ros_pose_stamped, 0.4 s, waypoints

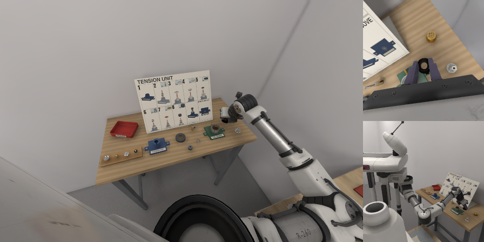R 799 -27 81, 52 17 -84, 30 -95 0, 26. Base. Head 21 45. Camera 246 29 555, 66 25 -71, 36 -93 0
pose: {position: {x: 0.7987, y: -0.0270, z: 0.0813}, orientation: {x: -0.947, y: -0.146, z: -0.283, w: 0.046}}
gripper: {position: 0.0257}
base: {forward: 0.0000, left: 0.0000, turn_left: 0.000}
head: {pan: 0.369, tilt: 0.789}

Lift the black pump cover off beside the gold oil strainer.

pose: {position: {x: 0.8477, y: -0.0639, z: 0.0407}, orientation: {x: -0.955, y: -0.070, z: -0.289, w: 0.021}}
gripper: {position: 0.0005}
